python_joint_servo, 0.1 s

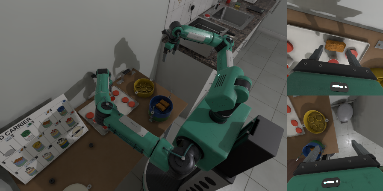R joints 114 61 -92 107 -73 104 -132, 524 -339 310, 0 0 -100, 0 -100 0, 110. L joints 91 8 -108 51 -77 76 -137, 760 67 47, 0 0 -100, 4 -100 0, 79. Torso joints 576. Base. Camera 93 538 1034, 36 -52 -78, -76 -65 8
right.servo_j([1.984, 1.062, -1.598, 1.862, -1.281, 1.821, -2.308])
right.gripper.move(0.110)
left.servo_j([1.592, 0.146, -1.893, 0.884, -1.348, 1.335, -2.388])
left.gripper.move(0.079)
torso.move(0.576)
base.move(0.000, 0.000, 0.000)

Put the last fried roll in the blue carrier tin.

left.servo_j([1.563, 0.139, -1.898, 0.869, -1.361, 1.310, -2.412])
